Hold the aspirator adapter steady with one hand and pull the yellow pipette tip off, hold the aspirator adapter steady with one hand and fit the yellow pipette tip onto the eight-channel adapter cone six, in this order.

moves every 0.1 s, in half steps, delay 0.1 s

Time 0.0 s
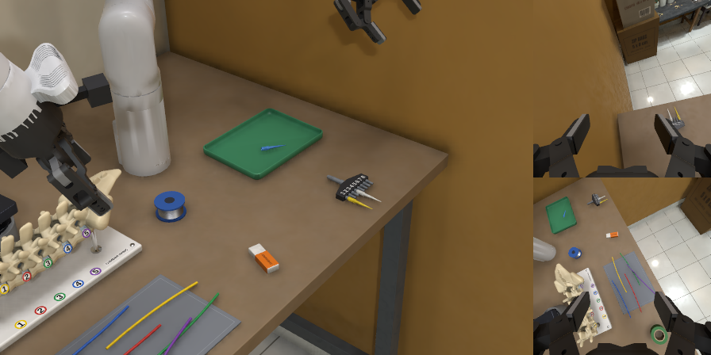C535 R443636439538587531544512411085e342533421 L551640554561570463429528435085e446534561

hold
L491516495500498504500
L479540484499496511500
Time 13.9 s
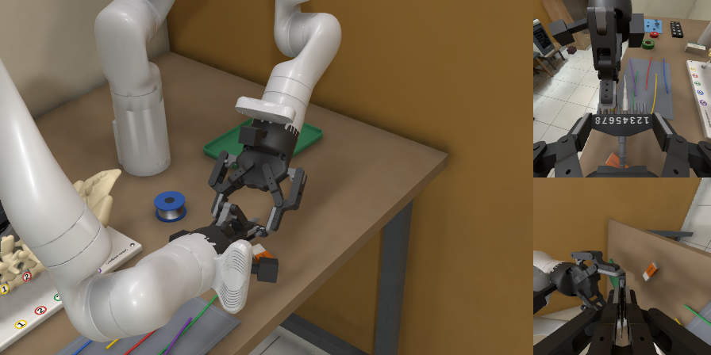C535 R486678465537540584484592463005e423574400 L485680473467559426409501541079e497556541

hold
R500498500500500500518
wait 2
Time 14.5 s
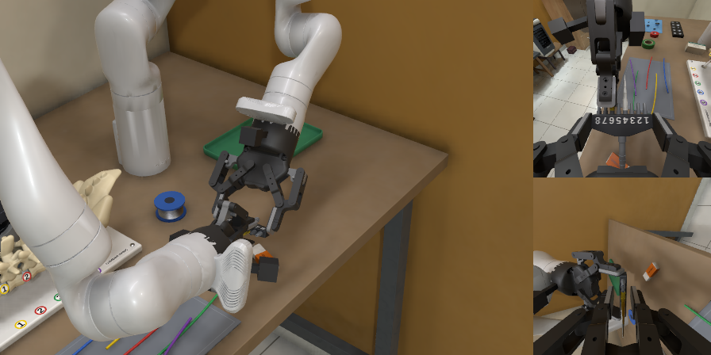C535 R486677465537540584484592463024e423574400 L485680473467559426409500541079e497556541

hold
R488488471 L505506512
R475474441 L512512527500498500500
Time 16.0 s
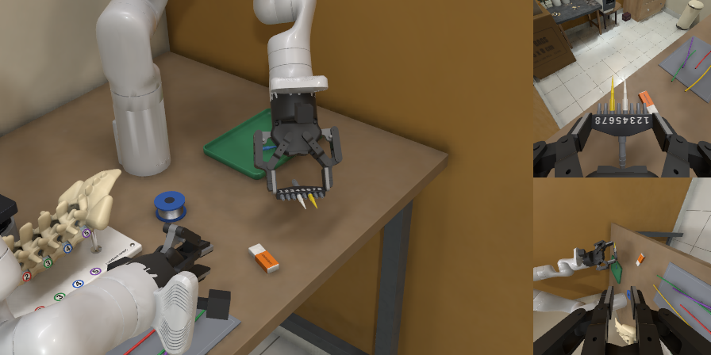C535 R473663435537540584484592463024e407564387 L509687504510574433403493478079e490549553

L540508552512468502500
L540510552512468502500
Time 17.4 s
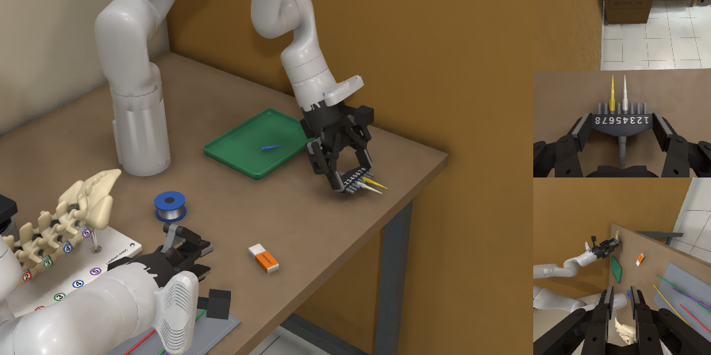C535 R473663436537540584484591463024e407563387 L532703534539587469436501423079e499557543

L501512498e516512504
L501522498e528524499
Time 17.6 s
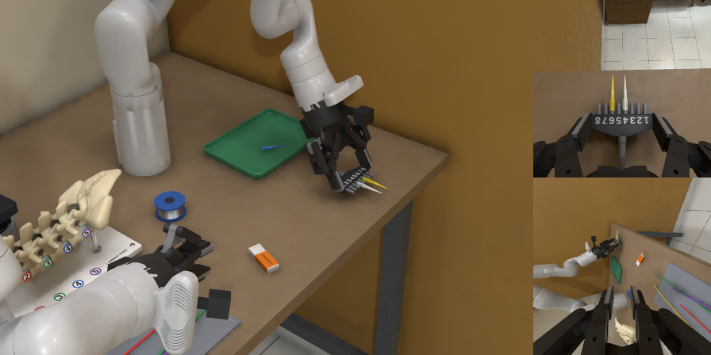C535 R473663436537540584484592463024e407563387 L532703534539587469436501423079e500558543

L500522500e529526493
L500514500
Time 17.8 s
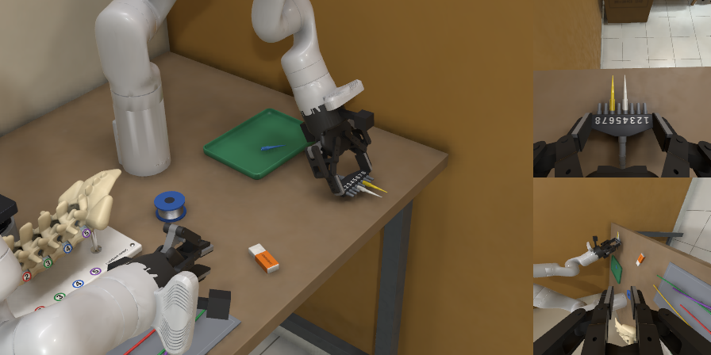C535 R473663436537540584484592463024e407564387 L532706534538587469436501423079e503560543

L499508502
hold
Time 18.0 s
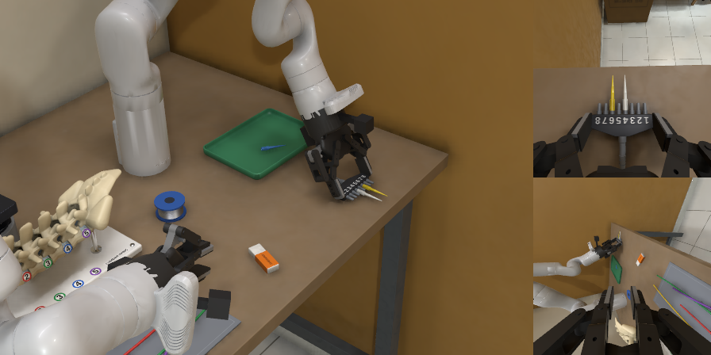C535 R473663436537540584484592463024e407564387 L532708534539587468436500423079e504561542

hold
L500502500500500500510
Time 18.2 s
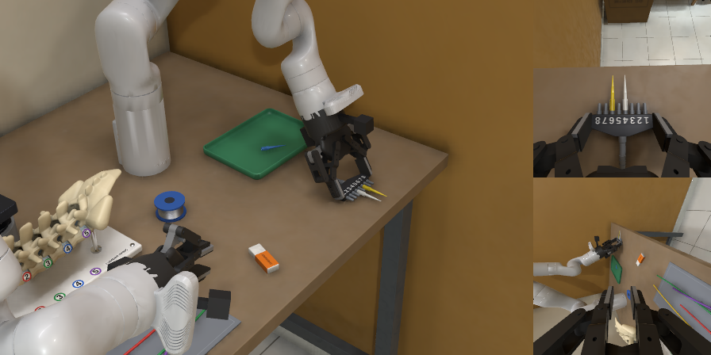C535 R473663436537540584484592463024e407564387 L532708534539587468436500423079e504561542

hold
hold
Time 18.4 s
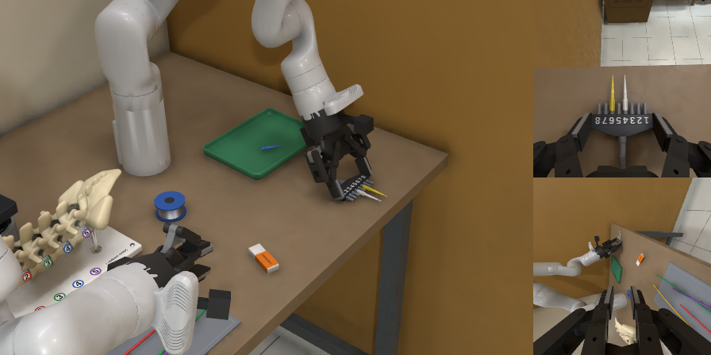C535 R473663436537540584484592463024e408564387 L532708534538587468436500423085e504562542

hold
hold
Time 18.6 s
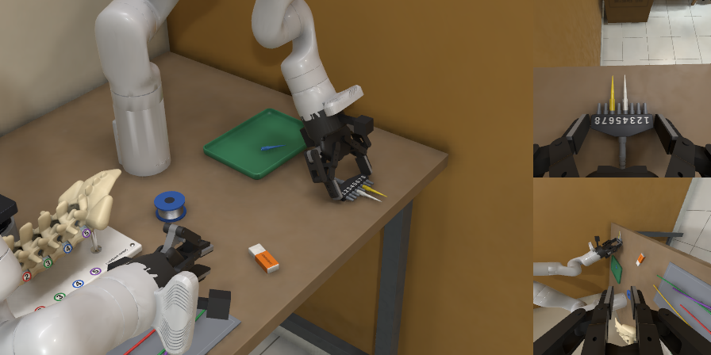C535 R473663436537540584484592463024e408564387 L532708534539587468436500423085e504562542

hold
L496478503
L492454507
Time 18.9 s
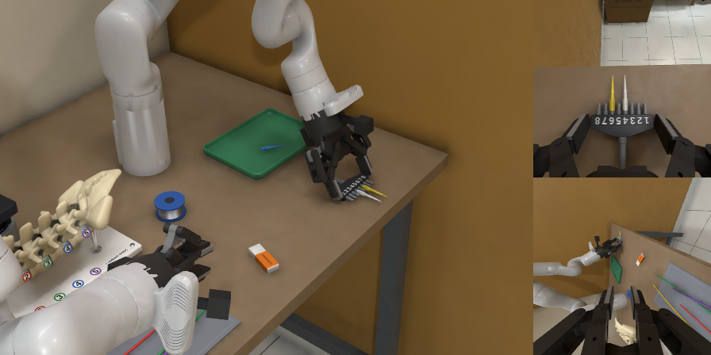C535 R473663436537540584484592463024e408564387 L531704534539586468436501423085e503560543

L491436509
L486430508
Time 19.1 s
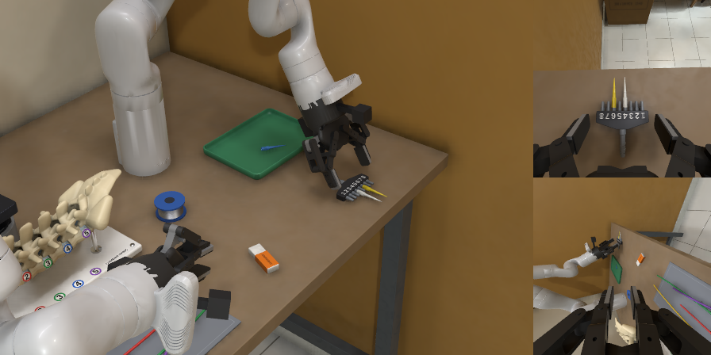C535 R473663436537540584484592463024e408564387 L530697535539586468436501423085e494553546

L489434508e406438556
L491446509
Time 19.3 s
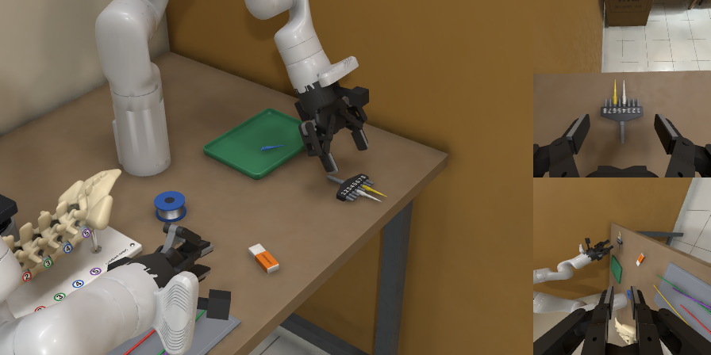C535 R473663436537540584484592463024e408564387 L529692536539586468436501423085e483545552

L493450508
L493456508
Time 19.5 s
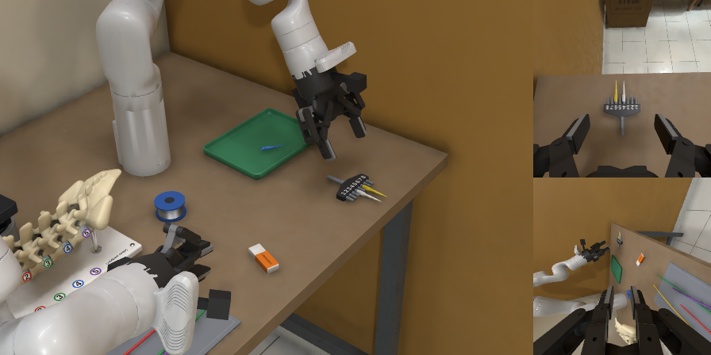C535 R473663436537540584484592463024e408564387 L528685537539586469436501423085e475541556

L494460506
L495470504
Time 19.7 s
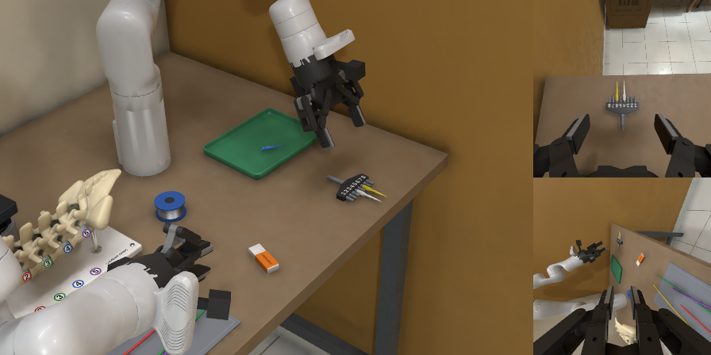C535 R473663436537540584484592463024e408564387 L527680538539586469436501423085e468539558

L497486501
hold
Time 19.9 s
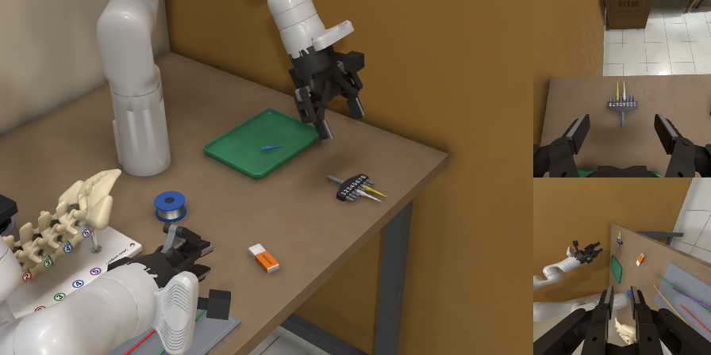C535 R473663436537540584484592463024e408564387 L527679538539587469436501423085e465538558

hold
hold
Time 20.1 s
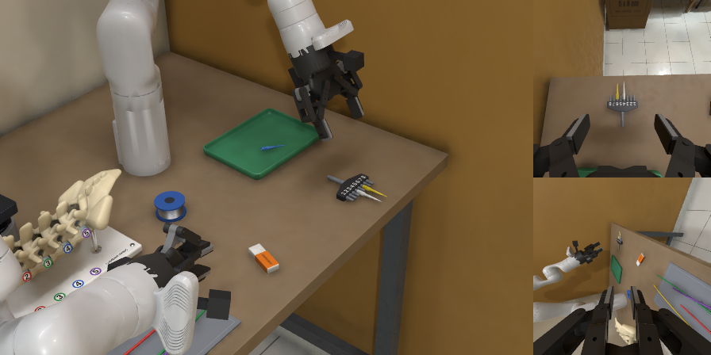C535 R473663436537540584484592463024e408564387 L527679538539587468436501423085e465538558

hold
hold
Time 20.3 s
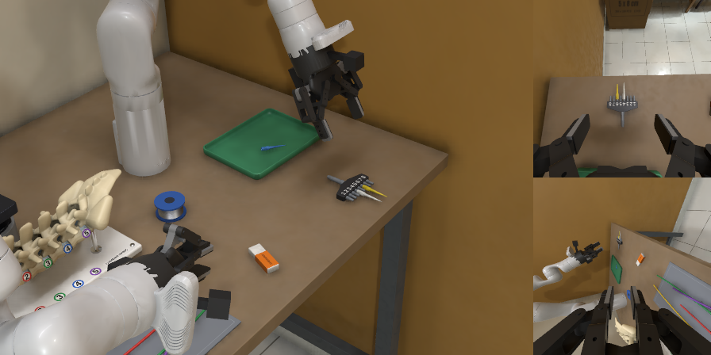C535 R473663436537540584484592463024e408564387 L527679538539587468436501423085e465538558

hold
hold
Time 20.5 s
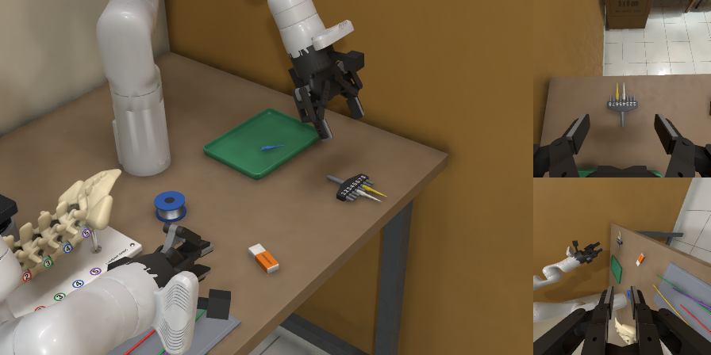C535 R473663436537540584484592463024e407564387 L527680538539587468436501423085e465538558

hold
hold
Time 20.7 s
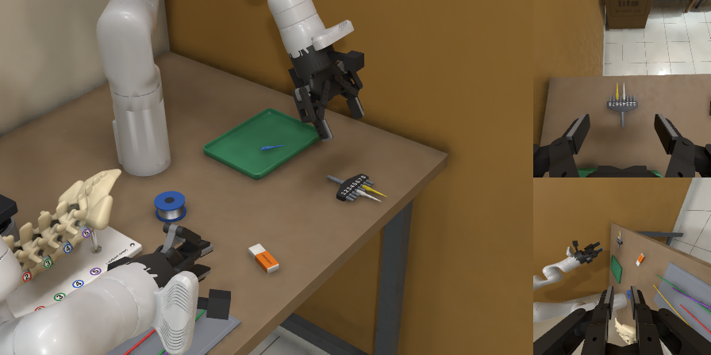C535 R473663436537540584484592463024e407564387 L527680538539587468436500423085e465538558

done
